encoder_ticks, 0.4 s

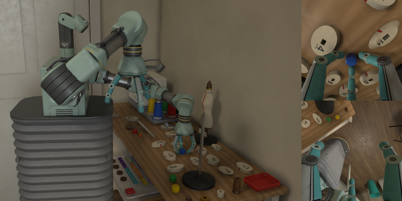R joints 170 74 -129 115 -125 160 -73, 278 -420 397, 0 0 -100, -71 -71 0, 142, tips 0 -82 147, 71 41 147, -71 41 147. L joints 74 2 -83 63 -141 107 116, 559 -28 21, -1 0 -100, -1 100 0, 41, tips 0 29 146, 25 -14 146, -25 -15 146. Torso joints 309. Base. Camera 206 -1383 696, 13 95 -29, 99 -13 3
3988,2886,580,3353,621,3868,1214,142,0,-82,147,71,41,147,-71,41,147,2892,2071,1103,2761,448,3265,3369,41,0,29,146,25,-14,146,-25,-15,146,309,0,0,2048

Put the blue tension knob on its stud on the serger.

3987,2886,580,3353,622,3867,1214,142,0,-82,147,71,41,147,-71,41,147,2891,2073,1103,2763,447,3264,3370,33,0,24,146,21,-12,146,-22,-13,146,309,0,0,2048
